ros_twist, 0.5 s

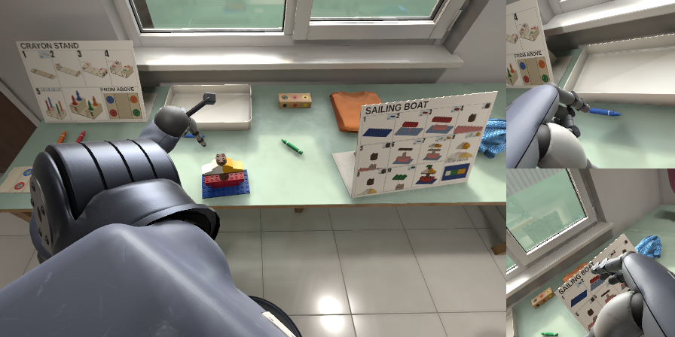R 500 -46 1236, 4 85 -53, 100 -2 3, 96, tips 15 -12 123, 21 106 124, 4 106 125, -13 107 122, -28 104 102. L 311 571 911, 32 3 -95, -14 -99 -8, 59, tips 15 4 125, 15 -97 126, 6 -44 74, -10 -40 66, -21 -39 59. Base. Head 49 54. Camera 98 54 1454, 38 44 -81, 75 -66 0

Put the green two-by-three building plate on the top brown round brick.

right_twist: {linear: {x: 0.000, y: 0.000, z: 0.000}, angular: {x: 0.00, y: 0.00, z: 0.00}}
right_gripper: {position: 0.096}
right_thumb: {thumb_x: 0.000, thumb_y: 0.000, thumb_z: 0.000}
right_index: {index_x: 0.000, index_y: 0.000, index_z: 0.000}
right_middle: {middle_x: 0.000, middle_y: 0.000, middle_z: 0.000}
right_ring: {ring_x: 0.000, ring_y: 0.000, ring_z: 0.000}
right_little: {little_x: 0.000, little_y: 0.000, little_z: 0.000}
left_twist: {linear: {x: -0.036, y: 0.141, z: -0.075}, angular: {x: -0.04, y: 0.14, z: 1.00}}
left_gripper: {position: 0.048}
left_thumb: {thumb_x: 0.000, thumb_y: -0.017, thumb_z: -0.002}
left_index: {index_x: 0.000, index_y: 0.020, index_z: -0.004}
left_middle: {middle_x: 0.000, middle_y: 0.000, middle_z: 0.000}
left_ring: {ring_x: 0.000, ring_y: 0.000, ring_z: 0.000}
left_little: {little_x: 0.000, little_y: 0.000, little_z: 0.000}
cmd_vel: {linear: {x: 0.000, y: 0.000}, angular: {z: 0.000}}
head: {pan: 0.00, tilt: 0.00}
